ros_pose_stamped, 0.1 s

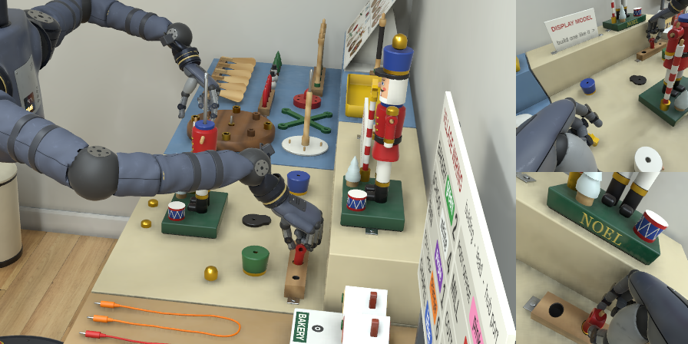R 727 -190 73, 2 18 -98, 100 -6 1, 11, tips 15 29 124, 15 65 126, 6 43 74, -10 40 66, -21 39 59. L 454 308 142, -14 -42 -90, -95 33 -1, 46, tips 15 -5 124, 15 -88 125, 6 -43 74, -10 -40 66, -22 -39 59. Base. Camera 668 -1728 953, -2 90 -42, 100 5 5
right_pose: {position: {x: 0.7270, y: -0.1899, z: 0.0732}, orientation: {x: -0.724, y: -0.684, z: -0.068, w: 0.060}}
right_gripper: {position: 0.0106}
right_thumb: {thumb_x: 0.0151, thumb_y: 0.0286, thumb_z: 0.1244}
right_index: {index_x: 0.0155, index_y: 0.0652, index_z: 0.1255}
right_middle: {middle_x: 0.0062, middle_y: 0.0433, middle_z: 0.0745}
right_ring: {ring_x: -0.0098, ring_y: 0.0402, ring_z: 0.0656}
right_little: {little_x: -0.0211, little_y: 0.0394, little_z: 0.0591}
left_pose: {position: {x: 0.4536, y: 0.3076, z: 0.1419}, orientation: {x: 0.565, y: -0.794, z: 0.133, w: 0.181}}
left_gripper: {position: 0.0460}
left_thumb: {thumb_x: 0.0148, thumb_y: -0.0047, thumb_z: 0.1243}
left_index: {index_x: 0.0151, index_y: -0.0884, index_z: 0.1253}
left_middle: {middle_x: 0.0065, middle_y: -0.0431, middle_z: 0.0740}
left_ring: {ring_x: -0.0098, ring_y: -0.0403, ring_z: 0.0660}
left_little: {little_x: -0.0216, little_y: -0.0389, little_z: 0.0594}
base: {forward: 0.0000, left: 0.0000, turn_left: 0.000}

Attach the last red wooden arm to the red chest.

right_pose: {position: {x: 0.7269, y: -0.1902, z: 0.0730}, orientation: {x: -0.724, y: -0.684, z: -0.068, w: 0.060}}
right_gripper: {position: 0.0057}
right_thumb: {thumb_x: 0.0151, thumb_y: 0.0316, thumb_z: 0.1244}
right_index: {index_x: 0.0155, index_y: 0.0616, index_z: 0.1254}
right_middle: {middle_x: 0.0061, middle_y: 0.0433, middle_z: 0.0746}
right_ring: {ring_x: -0.0098, ring_y: 0.0403, ring_z: 0.0654}
right_little: {little_x: -0.0216, little_y: 0.0394, little_z: 0.0592}
left_pose: {position: {x: 0.4535, y: 0.3075, z: 0.1414}, orientation: {x: 0.565, y: -0.794, z: 0.133, w: 0.181}}
left_gripper: {position: 0.0462}
left_thumb: {thumb_x: 0.0147, thumb_y: -0.0041, thumb_z: 0.1243}
left_index: {index_x: 0.0152, index_y: -0.0885, index_z: 0.1253}
left_middle: {middle_x: 0.0065, middle_y: -0.0431, middle_z: 0.0741}
left_ring: {ring_x: -0.0099, ring_y: -0.0406, ring_z: 0.0652}
left_little: {little_x: -0.0214, little_y: -0.0389, little_z: 0.0595}
